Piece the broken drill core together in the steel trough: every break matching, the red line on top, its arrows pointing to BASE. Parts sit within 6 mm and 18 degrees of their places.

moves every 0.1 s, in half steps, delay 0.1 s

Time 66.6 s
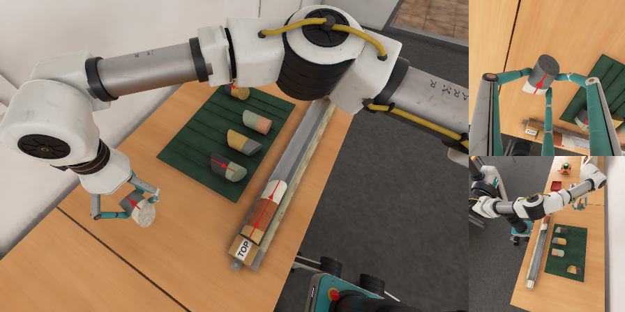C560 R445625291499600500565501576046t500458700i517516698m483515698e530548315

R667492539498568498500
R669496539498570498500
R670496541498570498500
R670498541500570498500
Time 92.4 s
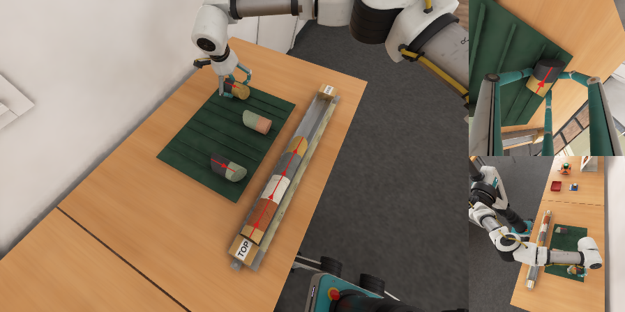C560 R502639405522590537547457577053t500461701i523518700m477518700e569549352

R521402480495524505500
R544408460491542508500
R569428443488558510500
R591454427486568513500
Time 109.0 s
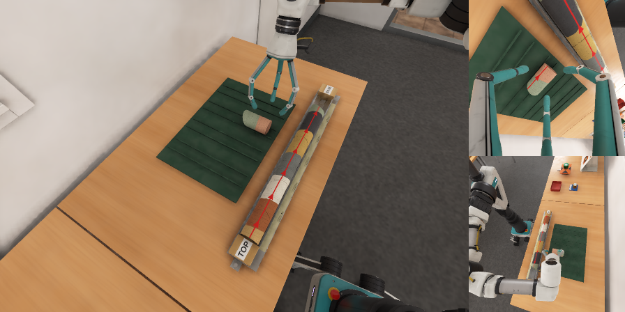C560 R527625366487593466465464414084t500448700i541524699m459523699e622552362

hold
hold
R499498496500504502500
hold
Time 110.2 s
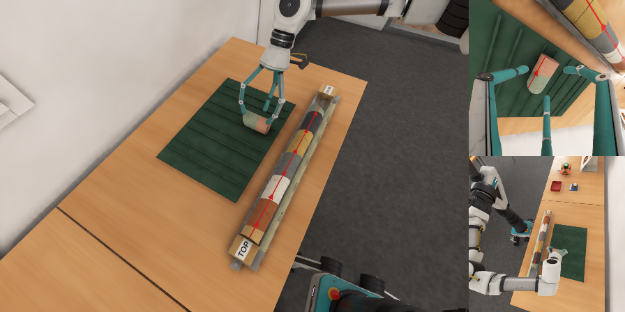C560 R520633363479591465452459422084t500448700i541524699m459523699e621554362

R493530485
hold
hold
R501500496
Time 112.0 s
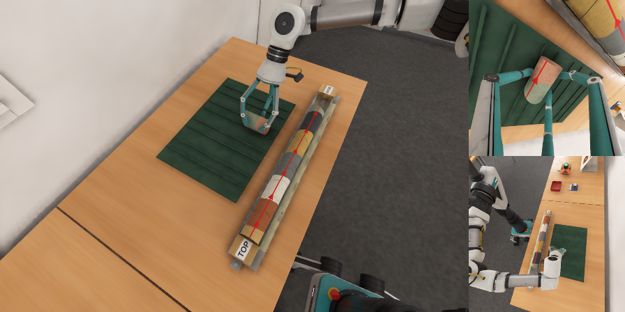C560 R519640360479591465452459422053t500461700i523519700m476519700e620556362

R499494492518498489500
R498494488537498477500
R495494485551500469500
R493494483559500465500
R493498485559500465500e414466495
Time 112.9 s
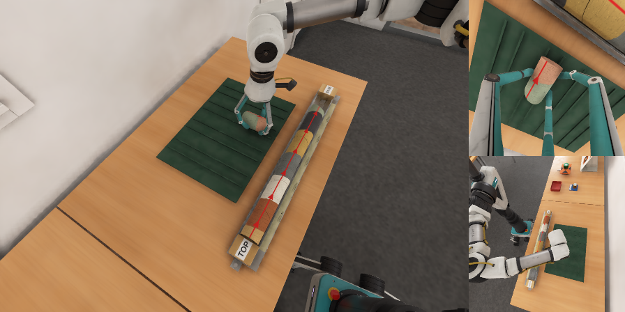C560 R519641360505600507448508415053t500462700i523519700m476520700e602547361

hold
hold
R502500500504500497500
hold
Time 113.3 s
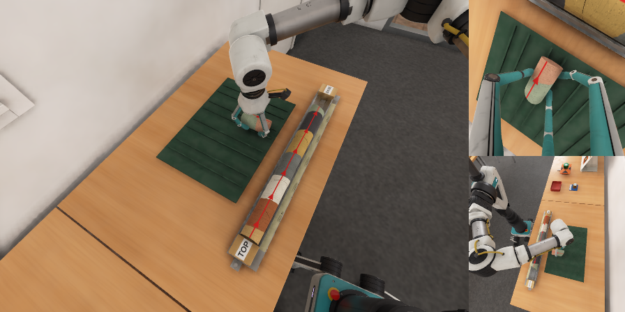C560 R519641360513596523450527418053t500462700i524519700m476520700e592544359

hold
R502498498t500489500i512507500m488507500
Rt500477499i519511500m481511500
Rt500475500i520512500m479512500
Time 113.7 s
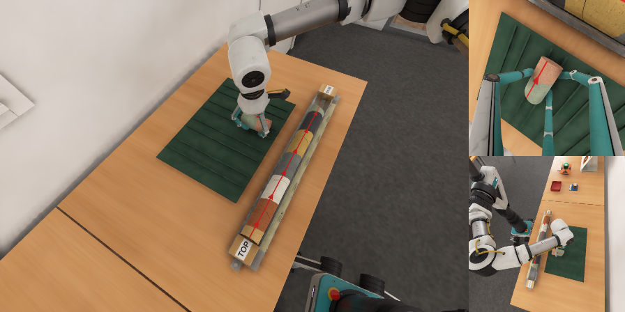C560 R519642360514596524450527418056t500462700i525520700m475521700e592544359

Rt500484499i514508499m485508499
Rt500503500i502498500m498498500
Rt500509500i497494500m503493500
Rt500509500i495493500m506493500
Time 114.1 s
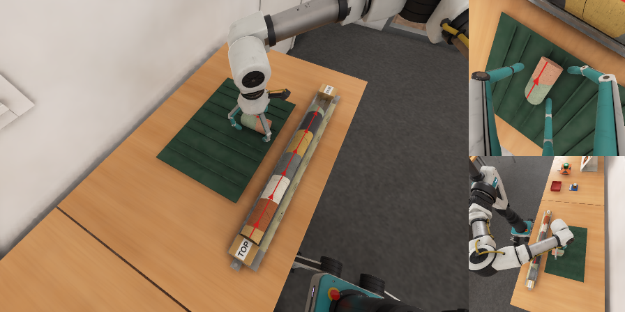C560 R519642360514596523450527418102t500439699i546531699m454531699e592544359

Rt500505500m503496500
Ri499498500
Rm500499500
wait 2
R504496501483500509500
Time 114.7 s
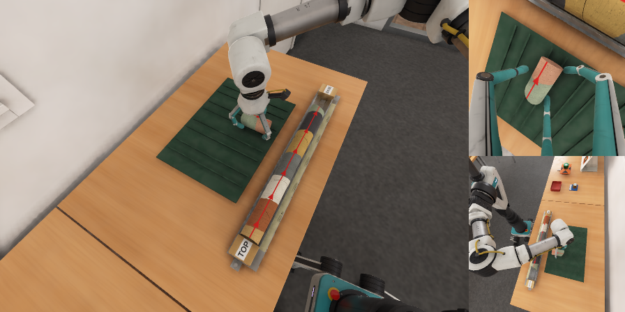C560 R519642360514596523450527418085t500448700i541524700m459524700e592544359

R507494503467500520500
R510492508450500529500
R510490510445500534500
R508490511444500536500
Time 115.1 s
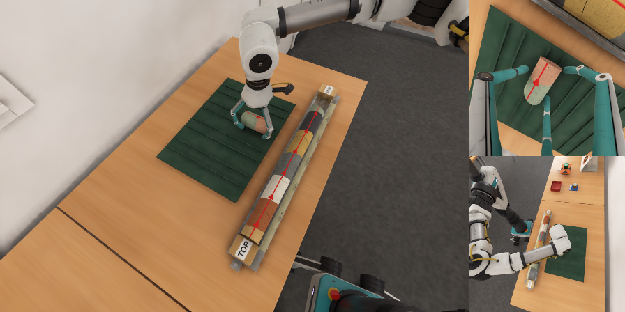C560 R519641359505600507448509415085t500448700i541524700m459524700e600547361

R508490511445500536500
R506490509460500527500
hold
R500494500489500508500
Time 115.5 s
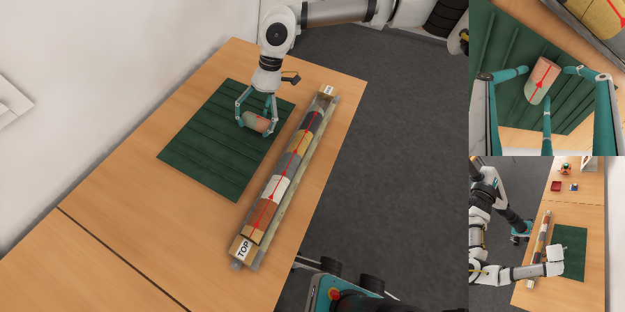C560 R519640359489598481449478417085t500448700i541524700m459524700e614554363

hold
hold
R502498498
Rt500514500i490494500m510494500
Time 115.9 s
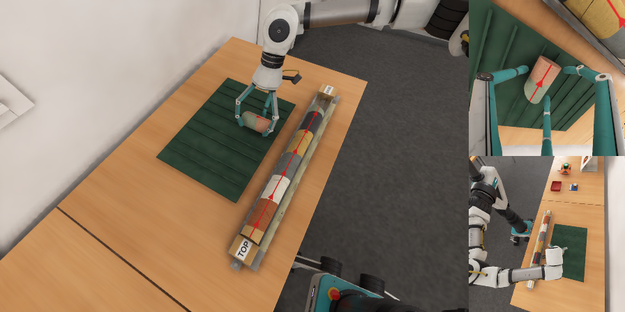C560 R518640359487597478450475417085t500448700i541524700m459524700e616555363

Rt500517502i486491502m515491502
Rt500526497i481488499m520489499
Rt500527495i480489497m520488497
Rt500527495i478485494m522485494
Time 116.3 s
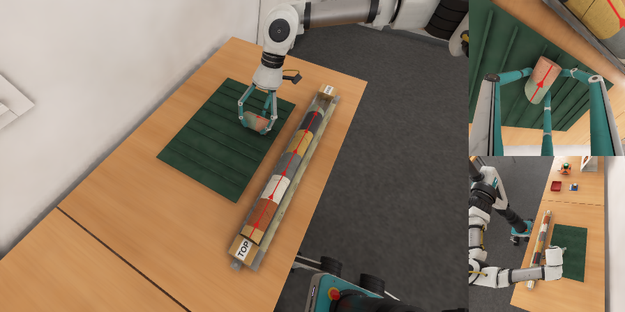C560 R519640360487597478450475417058t500460701i528519701m473519701e616555363

Rt500525496i485484495m519481494
Rt500524496i494484497m512482495
Ri500486499m504483497
Rt500526495i503487499m501485498
Ri505488499m498485498
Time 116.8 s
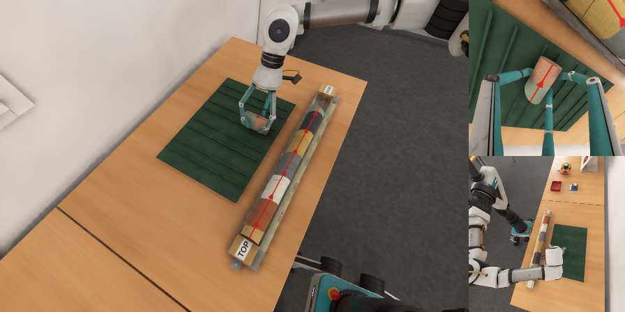C560 R519640360487597478450475417049t500460701i520518700m481517700e616555363

hold
hold
hold
R501474496
R503448495500496500500
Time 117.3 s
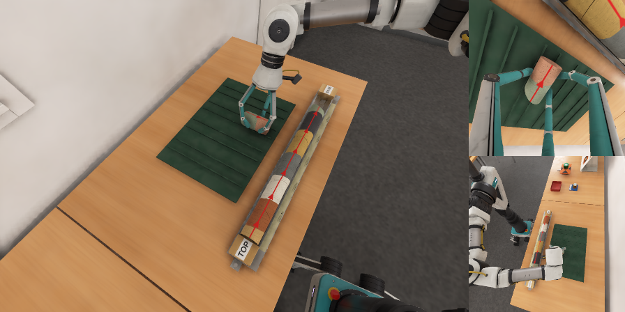C560 R519640360487597478450475417050t500460701i522518700m480518700e616555363

R514416501502484500500e508480499
R530398509506466499500e510476498
R560408520509446496500e526480495
R586434529511430496500e538492497
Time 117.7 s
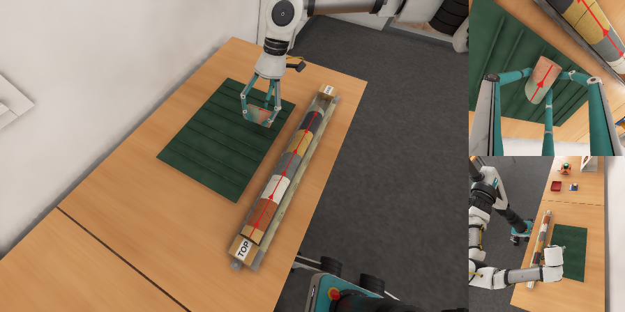C560 R521630360489597478458476413050t500460701i522518700m480518700e617553362

R608460536513420496500e556504494
R619480540514416498500e570516492
R623490541514414498500e577522490
R625492541514414500500
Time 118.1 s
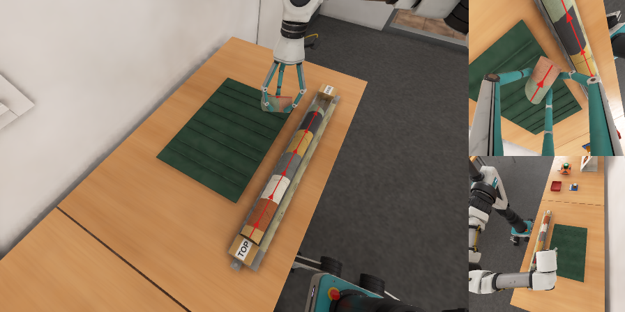C560 R537624366498598483495483402050t500460701i522518700m480518700e625552362

R627494538514412501500
R627494538515412503500
R629494540515412503500
R629494540513414506500
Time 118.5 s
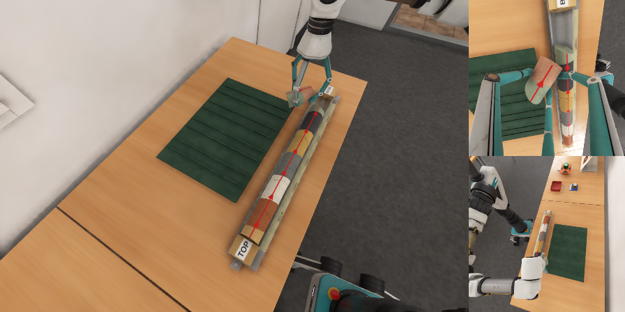C560 R556624373503599490539490409050t500460701i522518700m480518700e639557359

R625496539513416506500
R618500536511420506500e597562450
R596504528509434506500
R571508520505450505500
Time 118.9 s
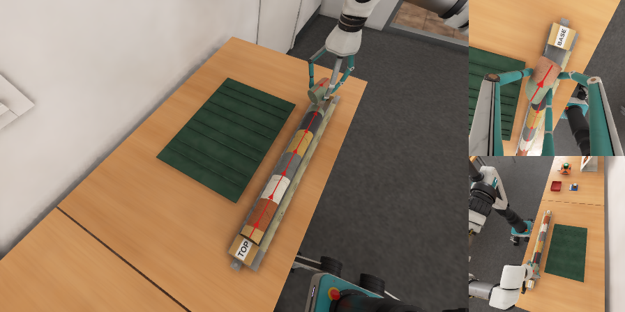C560 R575624380502600498574497433050t500460701i522518700m480518700e655566353

R542508509503468504500
hold
hold
R502496498502498500500
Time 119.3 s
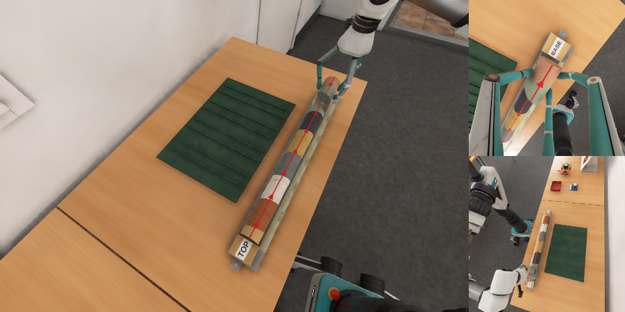C560 R581626383500600500585500447050t500460701i522518700m480518700e662571348

hold
R500494498
R502496498
R499510496
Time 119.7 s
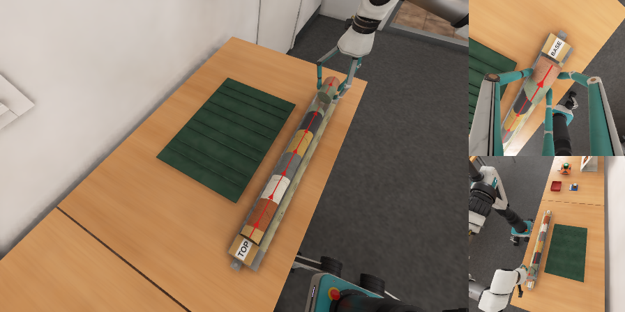C560 R581626383500600500585500448050t500460701i522518700m480518700e662571348

R499528496
R499546496502500502500
R500556498
R502554500
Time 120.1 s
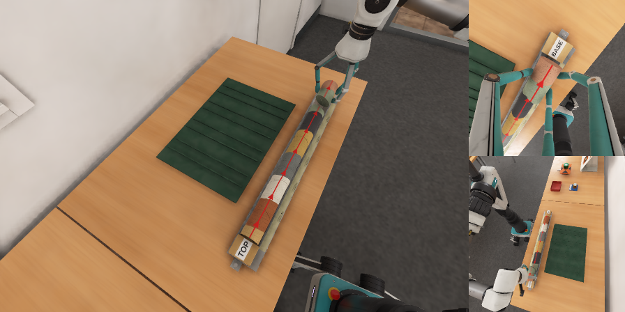C560 R581631383500600501585500448050t500460701i522518700m480518700e663571348

R504548499e505508495
R502536500e507510495
R502526498
R502514498
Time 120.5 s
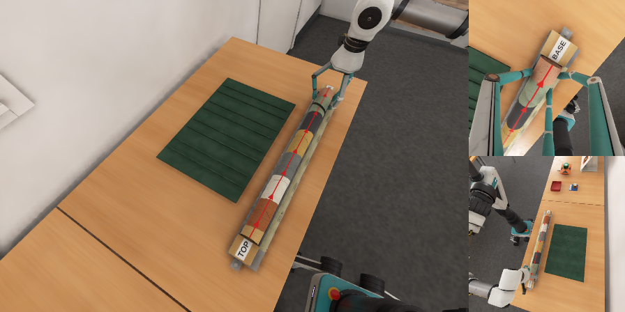C560 R581639383500600501585501448050t500460701i522518700m480518700e664572347

hold
hold
hold
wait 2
Rt500479499i518511500m482510500
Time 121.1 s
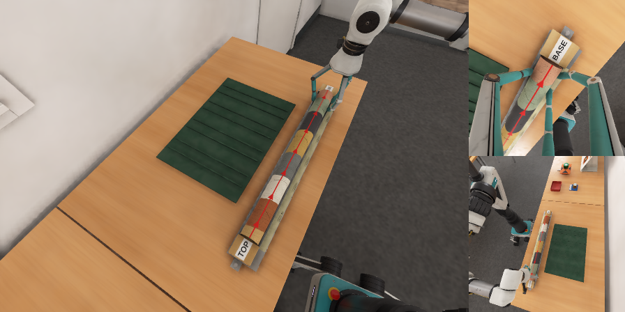C560 R581641383499600501585501448050t500460701i522518700m480518699e664572347

Rt500476500i519511501m481511501
Rt500473500i520513501m480513501
R499500496t500492499i511506499m486508499
Rt500507499i502498499m495499499
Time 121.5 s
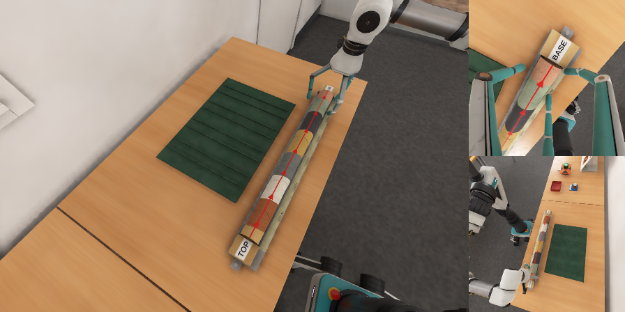C560 R581641383499600501585501448093t500437701i540528701m462528700e664572347

Rt500512499i497494499m500495499
R502498498t500510500i496494500m504494500
Rm503496500
hold
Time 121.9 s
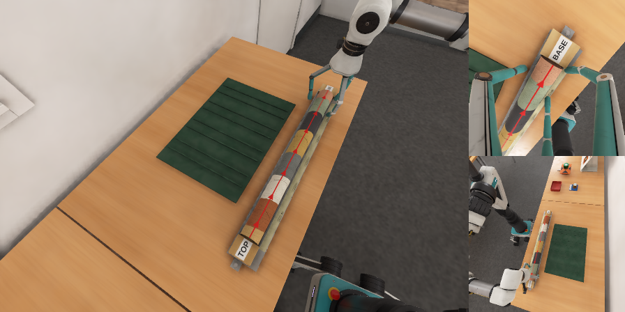C560 R581641383499600501585501448088t500446700i542525700m458526699e664572347

hold
hold
R502472498
R499446496
R496408499
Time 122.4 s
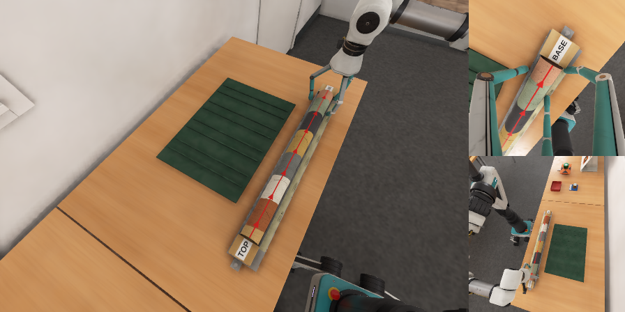C560 R582641383499600501585501448085t500448700i541524700m459524699e664572347

R488384500e477486516
R469372510e455474530
R451374519
R432384528
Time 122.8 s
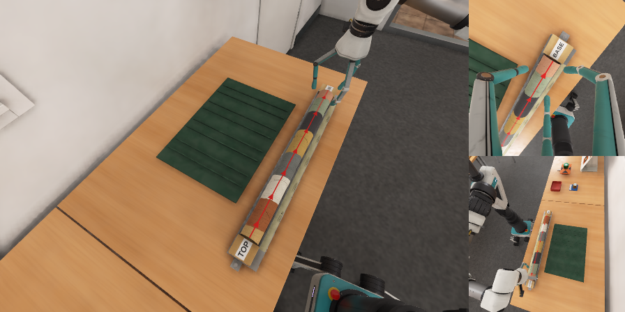C560 R580626384499600501585502448085t500448700i541524700m459524699e662571349

R424398532
R434418528
R449440519
R468462512
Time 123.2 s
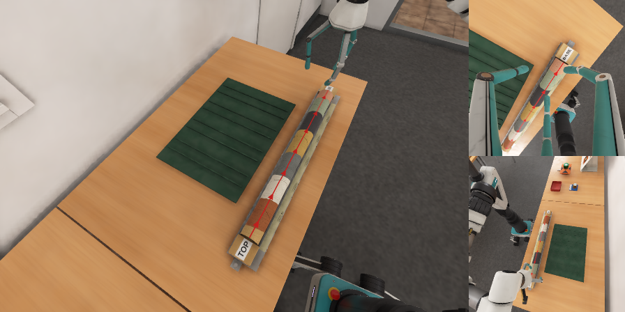C560 R570610388499600501585501448085t500448700i541524700m459524699e650562355

hold
hold
hold
hold
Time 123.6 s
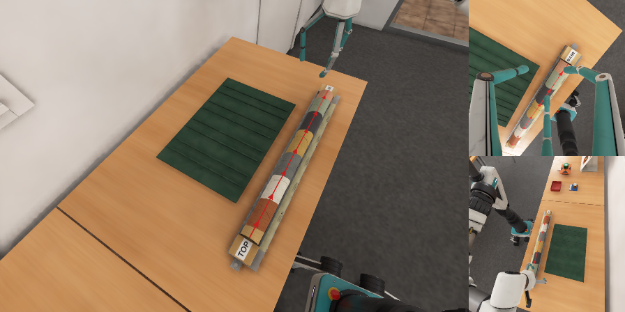C560 R566606390500600501585501448085t500448700i541524700m459524699e645559357

hold
hold
hold
hold
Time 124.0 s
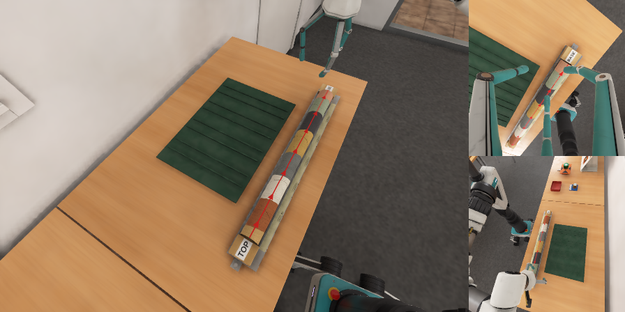C560 R565606390499600501585501448085t500448700i541524700m459524699e645559357

hold
hold
hold
